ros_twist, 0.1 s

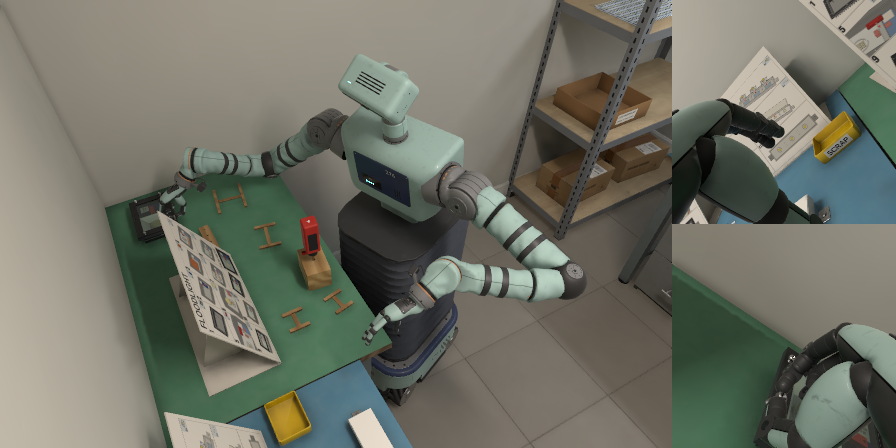R 515 -505 88, 19 12 -97, 86 -49 10, 0, tips 15 29 90, 16 47 92, 5 37 57. L 463 266 149, 43 -13 -89, -86 23 -45, 81, tips 13 10 103, 18 -89 104, 3 -89 105. Base. Camera 985 637 1165, -51 -48 -71, -66 75 -4

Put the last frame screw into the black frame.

right_twist: {linear: {x: 0.022, y: -0.091, z: -0.087}, angular: {x: 0.22, y: -0.11, z: -0.09}}
right_gripper: {position: 0.000}
right_thumb: {thumb_x: 0.000, thumb_y: 0.000, thumb_z: 0.000}
right_index: {index_x: 0.000, index_y: 0.000, index_z: 0.000}
right_middle: {middle_x: 0.000, middle_y: 0.000, middle_z: 0.000}
left_twist: {linear: {x: 0.000, y: 0.000, z: 0.000}, angular: {x: 0.00, y: 0.00, z: 0.00}}
left_gripper: {position: 0.081}
left_thumb: {thumb_x: 0.000, thumb_y: 0.000, thumb_z: 0.000}
left_index: {index_x: 0.000, index_y: 0.000, index_z: 0.000}
left_middle: {middle_x: 0.000, middle_y: 0.000, middle_z: 0.000}
cmd_vel: {linear: {x: 0.000, y: 0.000}, angular: {z: 0.00}}
